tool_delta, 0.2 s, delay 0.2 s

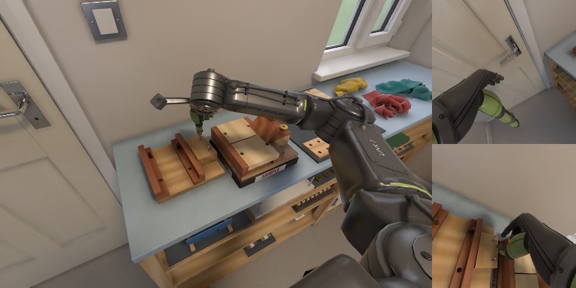R -53 374 472, -2 99 10, -18 -10 98, 9, tips 15 30 125, 15 64 125, 7 44 74, -9 40 66, -21 39 60. L -500 195 177, 1 100 0, 45 0 -89, 96, tips 15 12 123, 21 -106 124, 4 -106 125, -13 -107 122, -28 -104 102. Base. Camera 512, 0 69 73, 100 0 0

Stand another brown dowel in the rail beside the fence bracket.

R399505478501497523499t500500500i500500500m500500500r500500500l500500500 L500500500t500499500 B500500500
